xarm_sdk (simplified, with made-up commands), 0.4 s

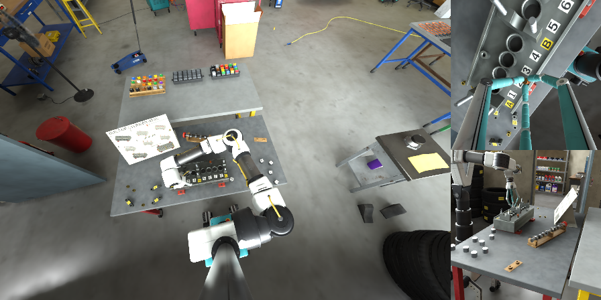R 371 189 124, 18 -1 -98, -98 5 -18, 11, tips 0 -11 199, 11 5 199, -11 5 199. Base. Camera 45 -16 1136, 45 -10 -89, -23 -97 0
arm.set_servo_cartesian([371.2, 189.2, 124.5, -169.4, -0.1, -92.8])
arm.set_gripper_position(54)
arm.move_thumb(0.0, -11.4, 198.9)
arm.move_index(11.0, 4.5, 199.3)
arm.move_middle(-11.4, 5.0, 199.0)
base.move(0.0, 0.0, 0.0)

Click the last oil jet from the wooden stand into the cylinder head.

arm.set_servo_cartesian([368.8, 189.7, 122.6, -180.1, 0.4, -92.8])
arm.set_gripper_position(51)
arm.move_thumb(0.0, -17.6, 199.1)
arm.move_index(7.9, 3.6, 198.8)
arm.move_middle(-8.6, 4.2, 198.6)
base.move(0.1, 0.1, 0.0)
